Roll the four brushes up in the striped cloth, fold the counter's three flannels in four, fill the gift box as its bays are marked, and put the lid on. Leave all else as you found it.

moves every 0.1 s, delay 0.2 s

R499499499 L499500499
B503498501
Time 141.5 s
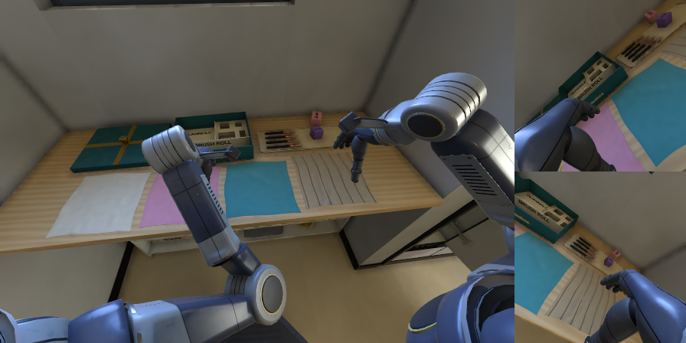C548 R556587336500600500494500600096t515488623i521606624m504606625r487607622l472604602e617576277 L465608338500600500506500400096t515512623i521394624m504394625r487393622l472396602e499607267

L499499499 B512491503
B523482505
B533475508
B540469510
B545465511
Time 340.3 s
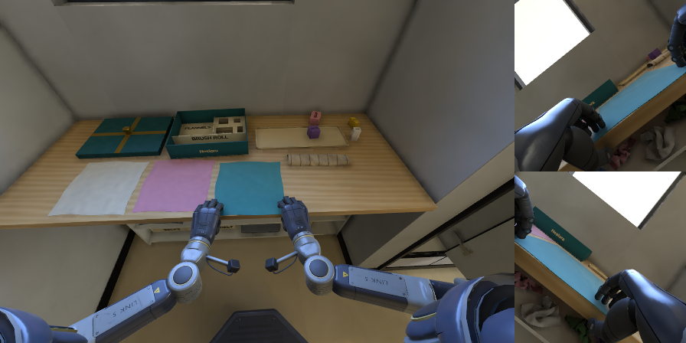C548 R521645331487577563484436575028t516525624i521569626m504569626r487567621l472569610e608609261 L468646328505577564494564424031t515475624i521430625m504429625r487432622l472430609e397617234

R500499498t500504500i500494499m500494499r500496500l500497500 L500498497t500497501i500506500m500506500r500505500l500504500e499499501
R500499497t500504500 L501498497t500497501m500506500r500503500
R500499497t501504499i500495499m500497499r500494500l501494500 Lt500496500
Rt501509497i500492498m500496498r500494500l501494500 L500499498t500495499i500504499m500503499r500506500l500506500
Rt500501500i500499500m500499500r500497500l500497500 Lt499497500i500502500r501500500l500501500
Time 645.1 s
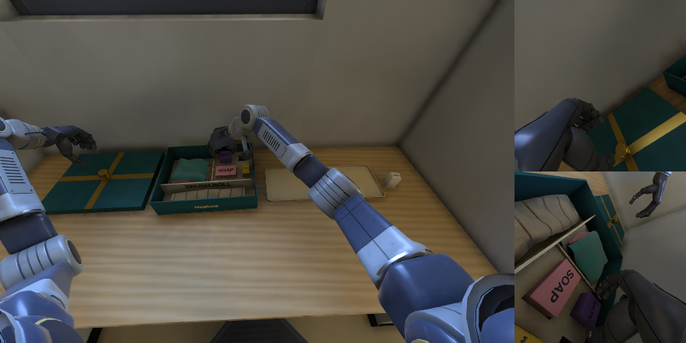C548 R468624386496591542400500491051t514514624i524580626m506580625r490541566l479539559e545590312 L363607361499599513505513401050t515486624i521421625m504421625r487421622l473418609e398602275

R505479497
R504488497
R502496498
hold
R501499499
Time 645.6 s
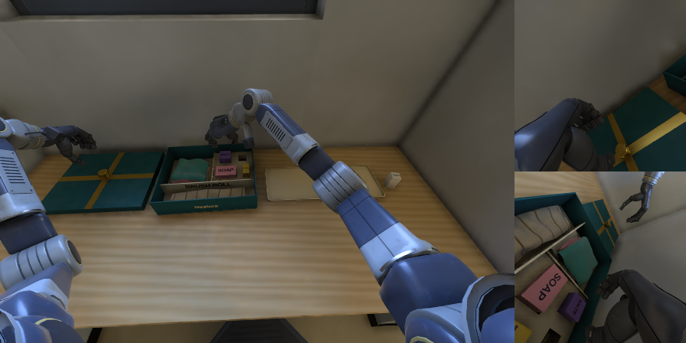C548 R470615385496591542400500492051t514514624i524580626m506580625r490541566l479539559e547587313 L363607361499599513505513401050t515486624i521421625m504421625r487421622l473418609e398602275

R503499498
R511498497500501500500
R521497496
R530497493500501500500e524508497
R537496492500502499500m500499500e529508496
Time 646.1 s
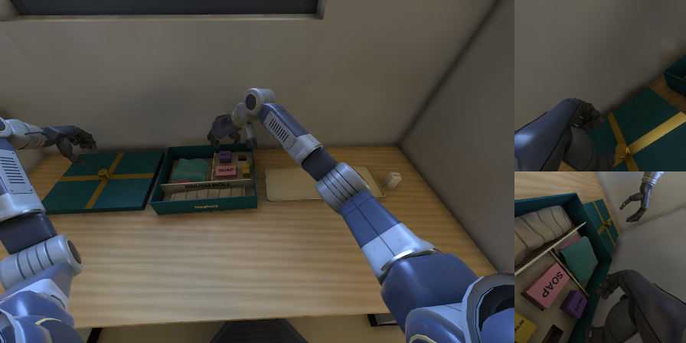C548 R474614384497591542400500492051t514514624i524580626m506580625r490541566l479539559e551589313 L363607361499599513505513401050t515486624i521421625m504421625r487421622l473418609e398602275

R543496491500502499500e531509494
R547495491500502499500
R548496491500502498500
R548496491
R548497490499502499500
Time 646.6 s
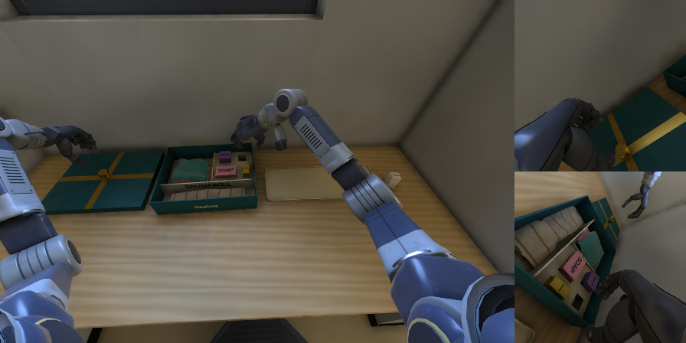C548 R498612380500590543400502496051t514514624i524580626m506580625r490541566l479539559e568595308 L363607361499599513505513401050t515486624i521421625m504421625r487421622l473418609e398602275

R549498491499502498500
R549500491500502498500
R549501491500503498500t501502500i500499500m500499500e525505484
R548501491t501501500e524503485
R547500491499502498500
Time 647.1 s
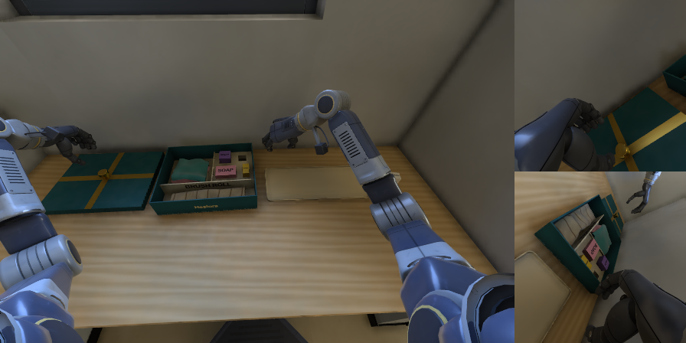C548 R525612375505590543400505500051t515514624i524580626m506579625r490541566l479539559e583600300 L363607361499599513505513401050t515486624i521421625m504421625r487421622l473418609e398602275

R548500491499503498500
R549500491500503498500
R549501491500502498500
R547501491500502498500
R547501491499502498500
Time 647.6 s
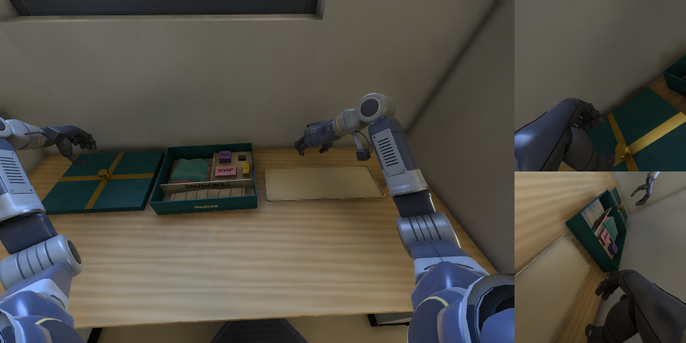C548 R552612371510590542400508505049t515515624i524579626m506579625r490541566l479539559e594602291 L363607361499599513505513401050t515486624i521421625m504421625r487421622l473418609e398602275

R549500491499502498500e517496486
R549500491500503498500e517495485
R549500490500503499500
R548500490500502499500
R547501491500502498500t500501500
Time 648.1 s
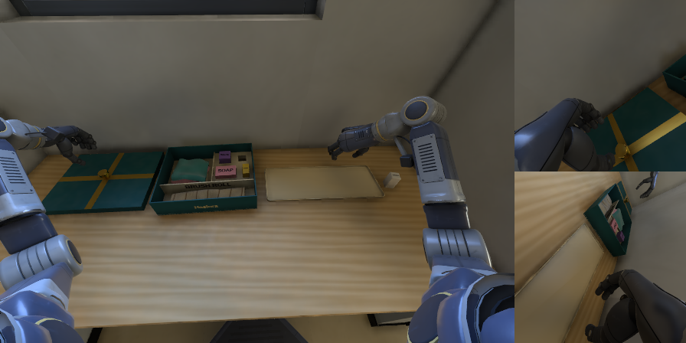C548 R576613367514590541401511509049t515515624i524579626m506579625r490541566l479539559e601602284 L363607361499599513505513401050t515486624i521421625m504421625r487421622l473418609e397602275

R547500492500503498500
R548501491500503498500
R547505491500502498500
R545509493499502498500e510491493
R539515495499503499500e508493494
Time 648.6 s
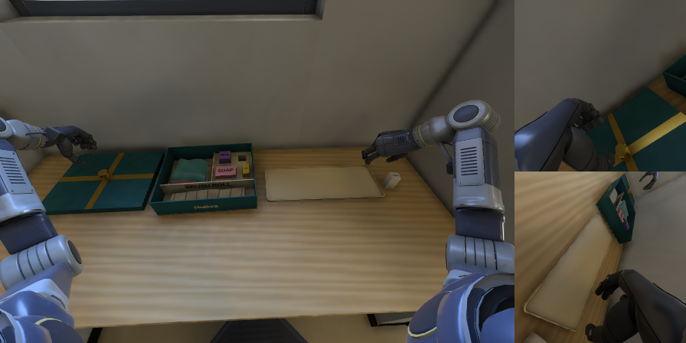C548 R603614363518590541402514513048t515515624i524579626m506579625r490541566l479539559e607600278 L363607361499599513505513401050t515486624i521421625m504421625r487421622l473418609e397602275

R532519496500503499500
R524518497
R517514497500501500500
R509507498
R503502499
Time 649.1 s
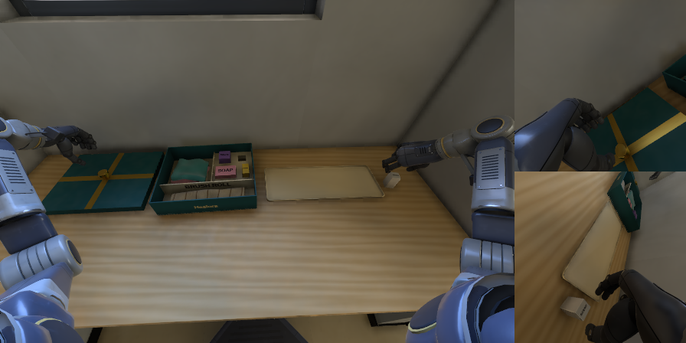C548 R622623361520590539403515517048t515515624i524579626m506579625r490541566l479539559e610597274 L363607361499599513505513401050t515486624i521421625m504421625r487421622l473418609e397602275

hold
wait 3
R499499499
R498499499
hold
R499500499
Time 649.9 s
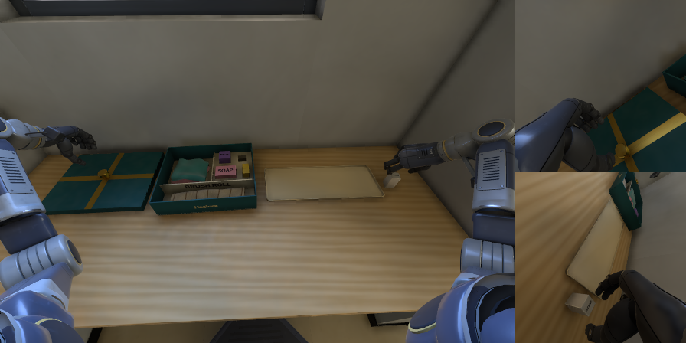C548 R623624361521590539403515517048t515515624i524579626m506579625r490541566l479539559e610597274 L363607361499599513505513401050t515486624i521421625m504421625r487421622l473418609e397602275

hold
hold
R500502499i500499500m500499500
R499505499
R499508499t500505499i500497499m500497499r500500499l500501499
R499510499501499499500t499500500i500499500m500499500r500499500l500501500
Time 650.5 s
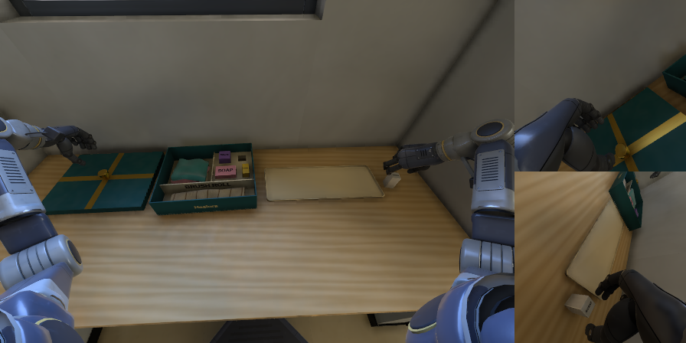C548 R622625361521590539403515517048t515515624i524579626m506578625r490541566l479539559e610598274 L363607361499599513505513401050t515486624i521421625m504421625r487421622l473418609e397602275

R499512499t500504500i500497500m500498500
R499511499t500499500i500501500m500501500r500500501l500500501
R499509499t500504500i500498500m500498500r500500499l500499500
R499507499t500499500i500499500m500499500r500501500
Ri500499500m500499500
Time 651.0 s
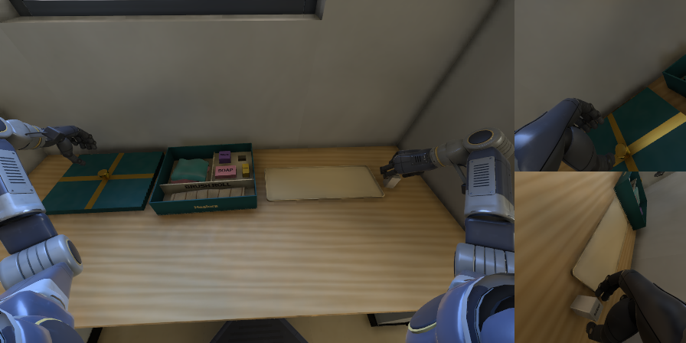C548 R622631361521589540403516517043t515518624i524576625m506577625r490540566l479539560e609601273 L363607361499599513505513401050t515486624i521421625m504421625r487421622l473418609e397602275

R500500499r500500501
Rt500504500i500496500m500496500
Ri500495500m500495500
Ri500495500
Rt500504500i500495500m500495500
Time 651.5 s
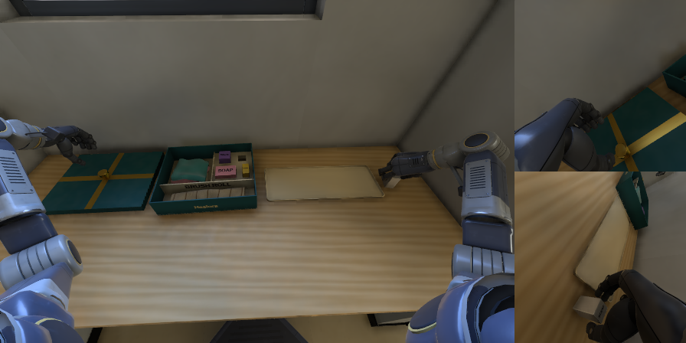C548 R622632361521589540403516516039t515519624i524573625m506574625r490540566l478539559e608601273 L363607361499599513505513401050t515486624i521421625m504421625r487421622l473418609e397602275

Ri500495500m500495500
Rt500504500i500495500m500495500
Rt500499500i500499500m500495500
Ri500501500m500495500
Rt500504499i500498499m500499499
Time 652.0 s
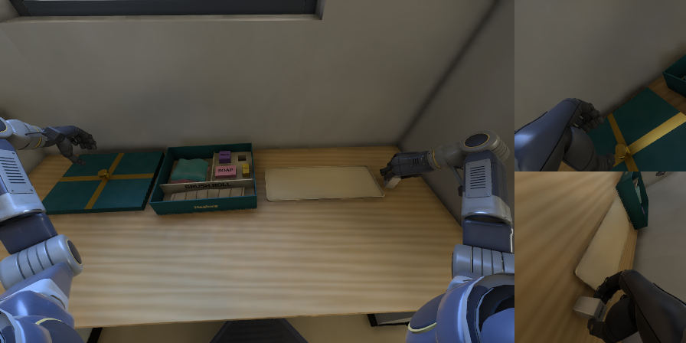C548 R622632361521589540403516516028t515523624i524567626m506566625r490540566l478539559e608601273 L363607361499599513505513401050t515486624i521421625m504421625r487421622l473418609e397602275

Rt500510498i499495499m500499499r500500497l501501498
hold
Rm500498499r500500497l501501497
Rt501507499m500497499r500500497
Ri500496499l500500498
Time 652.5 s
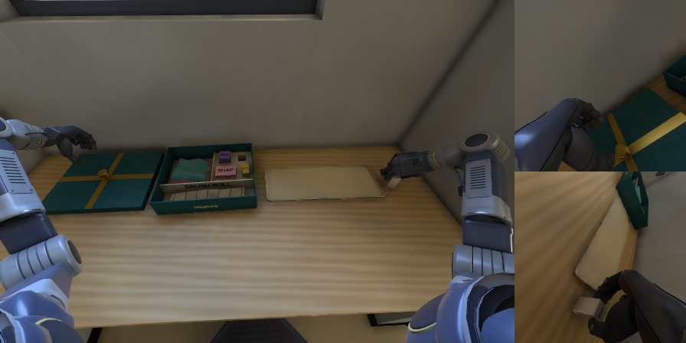C548 R622632361521589540403516516027t515524624i523566625m506566625r490540564l479539557e608601273 L363607361499599513505513401050t515486624i521421625m504421625r487421622l473418609e397602275

Rr500500497l500500498
hold
Rr500500497l500500498
R500498499
R499491499
R498482499r499501499l500501499
R495473500
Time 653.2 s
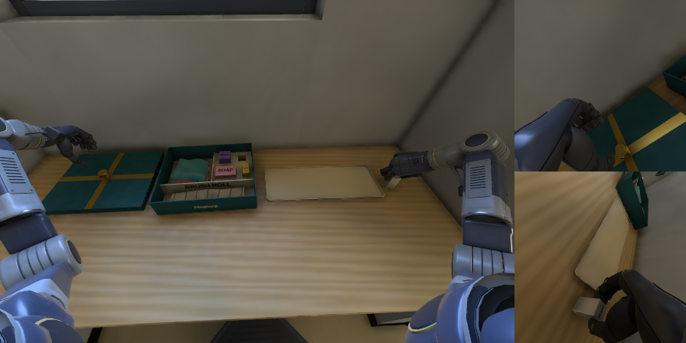C548 R622632361521589540403516517027t515524624i524566625m506566625r491540559l479540553e609601273 L363607361499599513505513401050t515486624i521421625m504421625r487421622l473418609e397602275

R489469501
R476472502500499500500r500502499e502493505
R465478504499498500500
R460482505499498500500
R458485506500498500500
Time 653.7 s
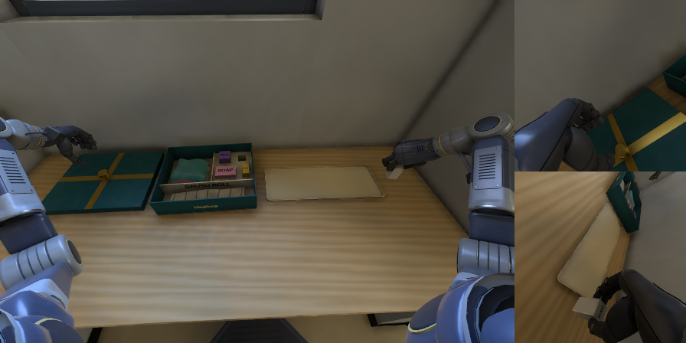C548 R614618362521589540403516516027t515524624i524566625m506566625r490542557l478541552e609597276 L363607361499599513505513401050t515486624i521421625m504421625r487421622l473418609e397602275

R458487506500498501500
R458489506500498501500
R457493507500497500500
R456496508500497500500e490499514
R456497509501497501500e490499514
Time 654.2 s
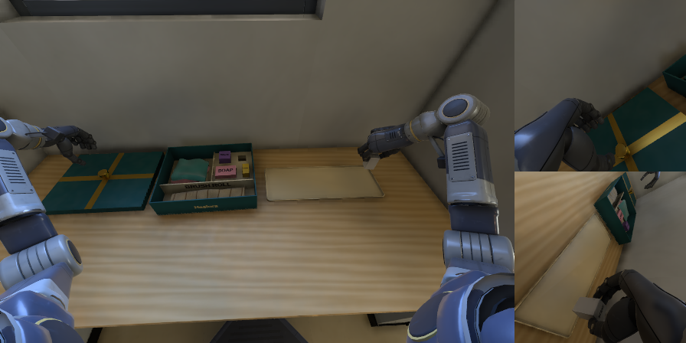C548 R590611366519590540402516512027t515524624i524566625m506566625r490542557l478541552e604599282 L363607361499599513505513401050t515486624i521421625m504421625r487421622l473418609e397602275

R457497509501497501500
R458498508500497500500
R458497508500497500500
R457497508500497500500
R456497508501497500500
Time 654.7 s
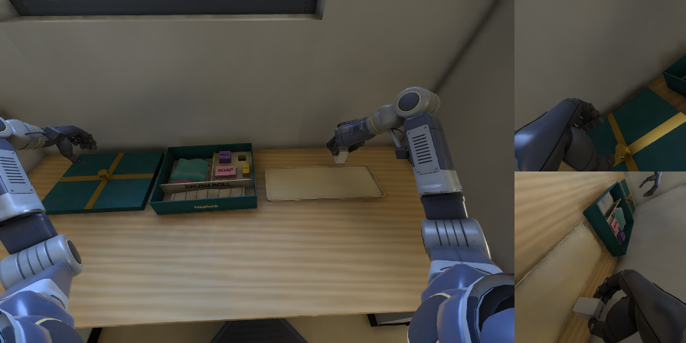C548 R566609371517590541401516506027t515524624i524566625m506566625r490542557l478541552e598598290 L363607361499599513505513401050t515486624i521421625m504421625r487421622l473418609e397602275

R457497508501497500500
R458497508500497500500e484492517
R458497508500497501500e483491517
R458497508501497501500e480492517
R459498508501497500500
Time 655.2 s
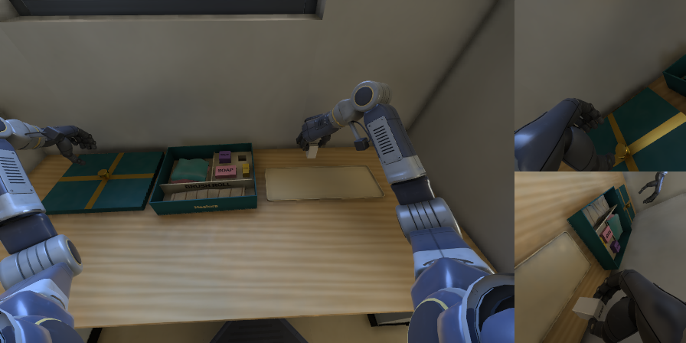C548 R542608376515590542401516500027t515524624i524566625m506566625r490542557l478541552e588595300 L363607361499599513505513401050t515486624i521421625m504421625r487421622l473418609e398602275

R458498508500497500500
R457497508500497500500t502506499
R457497508501497501500
R458497508501497501500
R458497507501497500500
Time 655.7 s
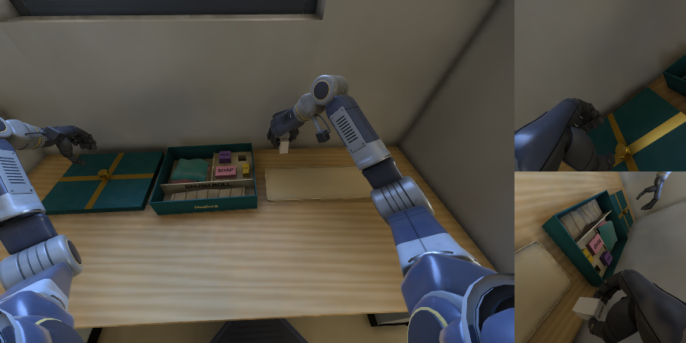C548 R517607381512590543401516495027t515524624i524566625m506566625r490542557l478541552e574590309 L363607361499599513505513401050t515486624i521421625m504421625r487421622l473418609e398602275

R458499507
R459501507e470486510
R460504507
R462508506
R475519504
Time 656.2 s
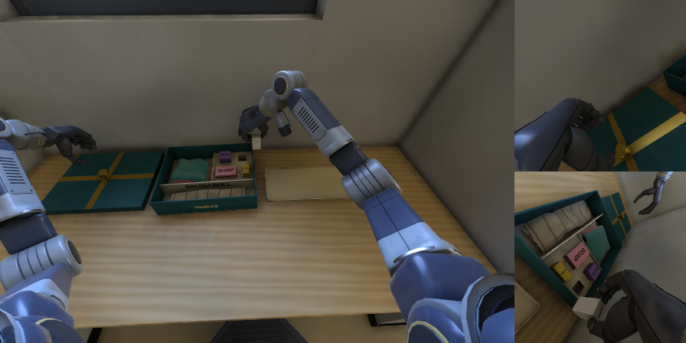C548 R493607386511589543402516492027t516524624i524566625m506566625r490542557l478541552e557583314 L363607361499599513505513401050t515486624i521421625m504421625r487421622l473418609e398602275

R490527501
R498527500
R501521499
R502511499
hold
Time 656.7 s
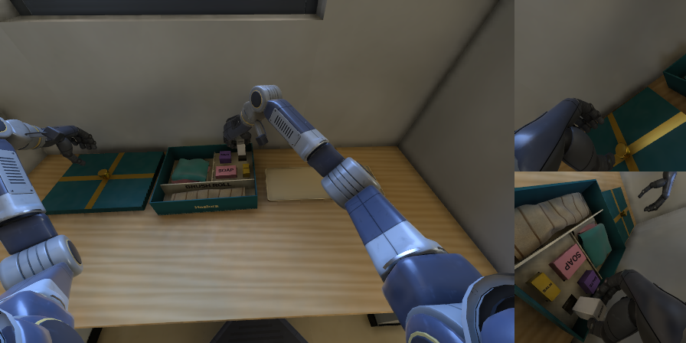C548 R483619388511589544402516492027t516524624i524566625m506566625r490542557l478541552e551587313 L363607361499599513505513401050t515486624i521421625m504421625r487421622l473418609e398602275

hold
R501499498t500507499
hold
R502501498
R501503498
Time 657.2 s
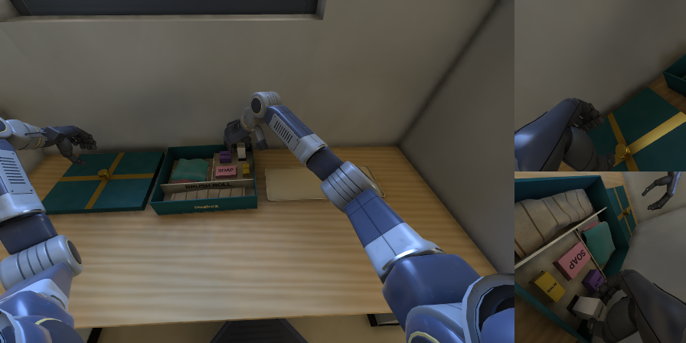C548 R483621388511589544402516492027t516524624i524566625m506566625r490542557l478541552e551587313 L363607361499599513505513401050t515486624i521421625m504421625r487421622l473418609e398602275

R501504498
R501504498
R502504498
R501504498
R501504499
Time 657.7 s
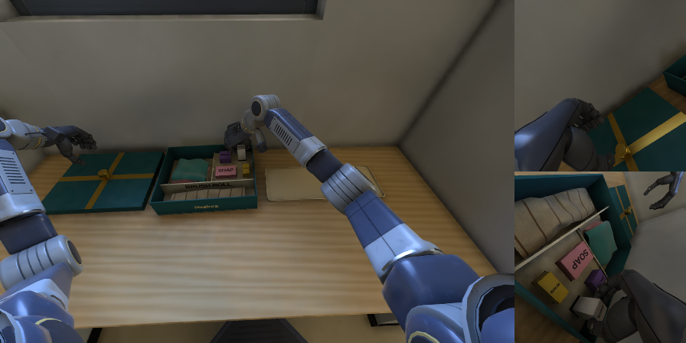C548 R484624387511589544402516492027t515524624i524566625m506566625r490542557l478541552e552589313 L363607361499599513505513401050t515486624i521421625m504421625r487421622l473418609e398602275

R501505499
R501505498
R501504498
R501503499
R501502499
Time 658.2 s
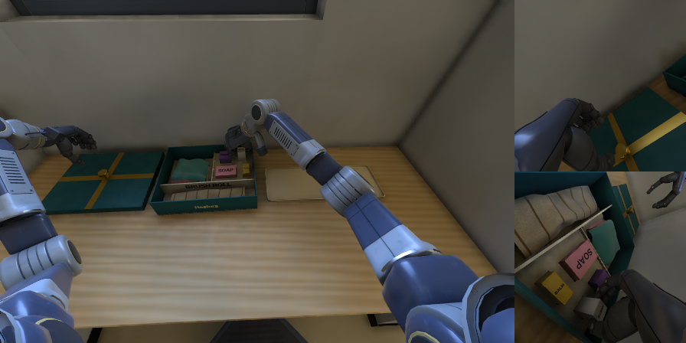C548 R483627387511589544402516492027t515524624i524566625m506566625r490542557l478541552e552590312 L363607361499599513505513401050t515486624i521421625m504421625r487421622l473418609e398602275

R501501499
hold
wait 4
R502499498
R503499498
hold
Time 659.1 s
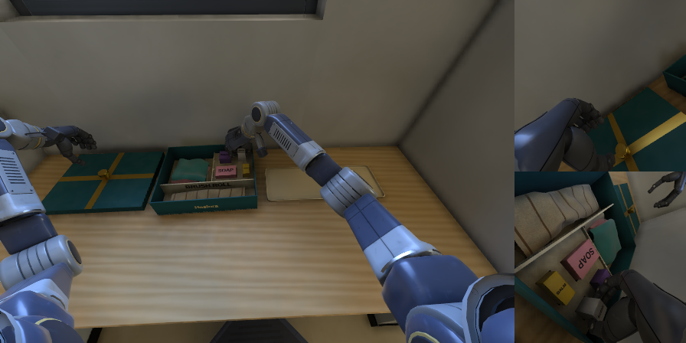C548 R484628387511589544402516492027t515524624i524566625m506566625r490542557l478541552e552591312 L363607361499599513505513401050t515486624i521421625m504421625r487421622l473418609e398602275

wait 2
Rt500503499i500498499m500499499
Rt501500500i500500501m500499500
Rt500498500i500502500m500502500
Rt500497500i500503500m500503500
Rt500497500i500503499m500504500
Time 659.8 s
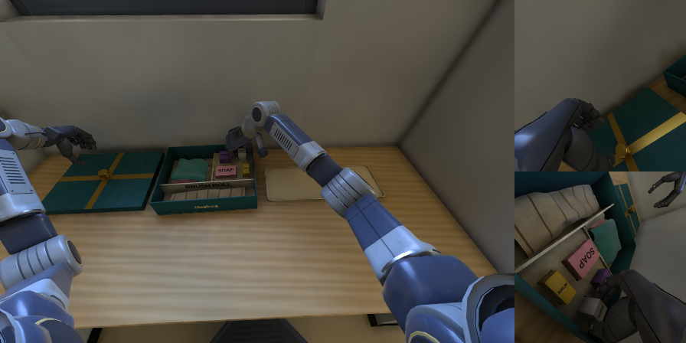C548 R484628387511589544402516492028t516523624i524567626m506566625r490542557l478541552e552591312 L363607361499599513505513401050t515486624i521421625m504421625r487421622l473418609e398602275

Rt500498500
Rt500501500i500502500m500503500r500499504l500500502
hold
R501497499t499501500r500499503l500499505
R501495499r500500502
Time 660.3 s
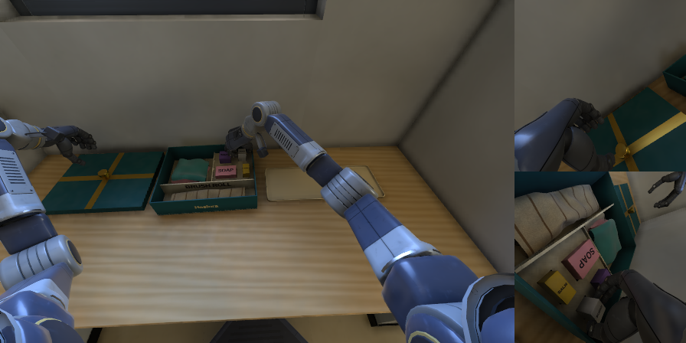C548 R484628387511589544402516492035t516521624i524571625m506571625r490542559l478541553e552591312 L363607361499599513505513401050t515486624i521421625m504421625r487421622l473418609e398602275

R501491499r500500502l500500503
R501486498l500500502
R501481498t500499500i500502500m500501500r500500502e500488505
R501478498r500500502
R501478498t500498500i500503500m500503500r500500502
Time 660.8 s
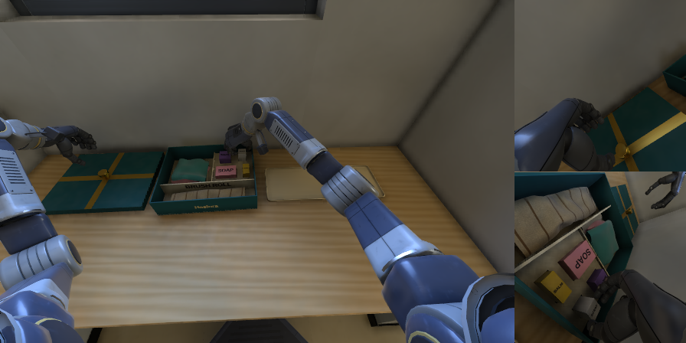C548 R484623387511589544402516491035t515521624i524571625m506572625r490541563l478540558e552588313 L363607361499599513505513401050t515486624i521421625m504421625r487421622l473418609e398602275

R501480497m500502500l501499501
R501485497r500499501
R501493498r500499501
hold
hold
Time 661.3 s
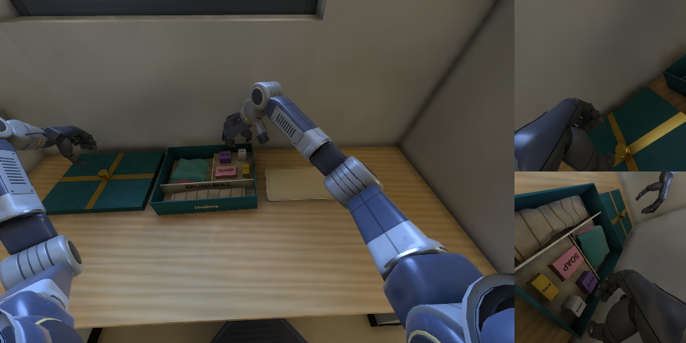C548 R484614386511589544402516492039t515520624i524574625m507574625r490541565l479539560e553584314 L363607361499599513505513401050t515486624i521421625m504421625r487421622l473418609e398602275

R508499495500502500500t500498500i500501500m500501500
R517498491500506501500t500496500i500503500m500503500
R525497488500509501500m500503500
R529497485499511501500t500497500i500503500m500504500
R533498483499512501500t500497500i499504500m500504500
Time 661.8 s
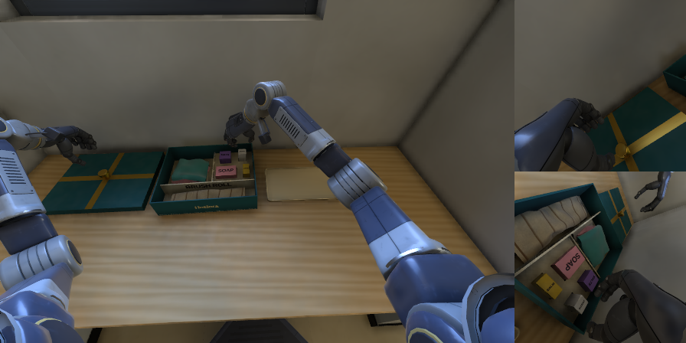C548 R489613384513589543401515498044t515517624i524576625m507576625r490540566l479539560e559588313 L363607361499599513505513401050t515486624i521421625m504421625r487421622l473418609e398602275

R536498481500513500500t500497500e530514488
R534499480500515500500t500496500i500504500m500504500e528513487
R531501480500515501500t500496500i500503500
R527502480500515501500i500503500m500503500
R524503480500515501500t501497500i500503500m500503500
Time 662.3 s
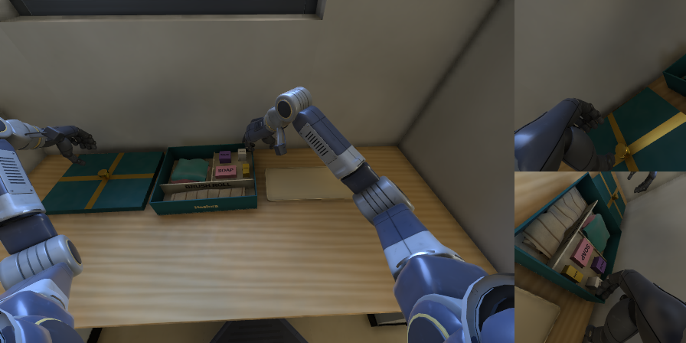C548 R505612376521590539403514520052t515513624i523581625m507581625r490540566l479539560e572595307 L363607361499599513505513401050t515486624i521421625m504421625r487421622l473418609e398602275

R522504480500515501500
R521505480500515501500t500497500i500503500m500503500
R521505480500515500500
R521505480500515500500t500497500i500503500m500503500
R521504480501515501500
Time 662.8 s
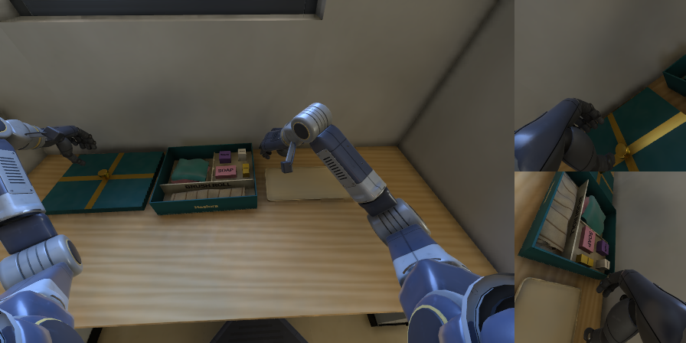C548 R520614364530590532414511550062t515509624i524585625m507586625r490540566l479539560e581605297 L363607361499599513505513401050t515486624i521421625m504421625r487421622l473418609e398602275

R521504480501514501500t500497500i500502500m500502500
R520505481500513500500
R518504483500512500500t500498500i500502500m500502500
R514503487500510501500i500501500
R510502491500507500500e504503494
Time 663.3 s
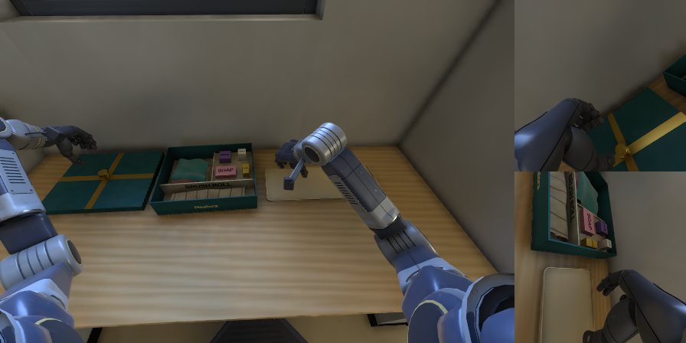C548 R531617353536590524430509571068t515505624i524588625m507588625r490540566l479539560e584613288 L363607361499599513505513401050t515486624i521421625m504421625r487421622l473418609e398602275

R505501495500504500500
hold
hold
R501499499
hold
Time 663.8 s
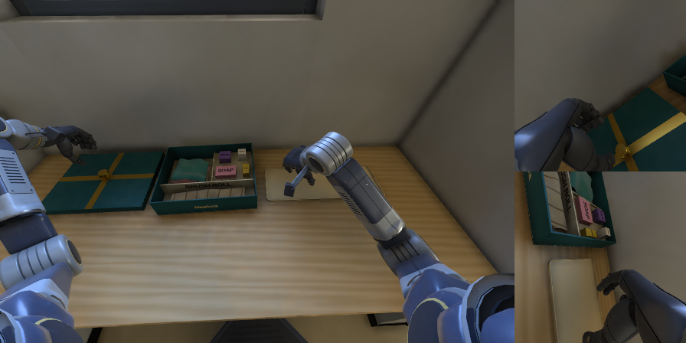C548 R535618350538590520437509577070t515505624i524589625m507590625r490540566l479539560e585614286 L363607361499599513505513401050t515486624i521421625m504421625r487421622l473418609e398602275

Lt500501501i500499501
Lt500506501i500492501m500495500r500506498l500501500
Lt500516501i501486501m501487501r501523488l502516498
Lt500522499i502479499m502478500r502535468l506538483
Lt500520498i502481498m502478500r503532455l506541461
Lm501485499r502516458l503525455
Ll501506471
